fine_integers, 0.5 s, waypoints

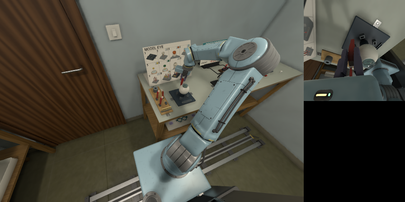R 489 -270 121, 0 0 -100, -77 -64 0, 15. Base. Camera 12 158 602, 59 -22 -78, -35 -94 0
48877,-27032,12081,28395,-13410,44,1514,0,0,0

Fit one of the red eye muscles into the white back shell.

45848,-28562,10769,28960,-12151,68,1047,4,10,1
